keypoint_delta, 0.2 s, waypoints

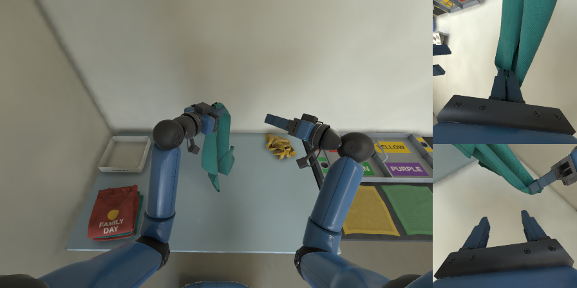R 186 432 456, -68 26 69, -66 -63 -41, 66. L 10 424 500, 58 30 76, -80 0 60, 7. Base. Head 0 50. Camera 963, 0 77 64, 100 0 0

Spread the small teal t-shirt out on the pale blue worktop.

R509517499492488501492504483 L495490500504500497496500503 B500500500 E500500
